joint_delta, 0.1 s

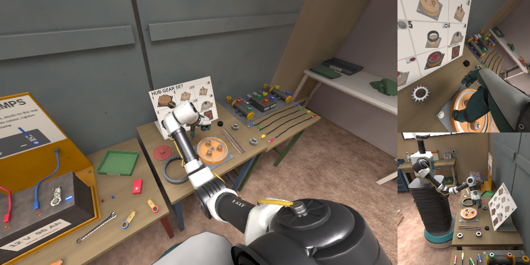R joints 34 3 86 -33 -100 61, 538 -346 99, 0 1 -100, 31 -95 -1, 66, tips 15 6 124, 24 88 125, 7 87 126, -10 40 66, -21 39 59. Torso joints 292. Base. Camera 100 -47 648, 57 -39 -72, -53 -85 4

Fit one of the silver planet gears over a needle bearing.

R585452336445532597501t500500500i500501500m500500500r500500500l500500500 B500500500
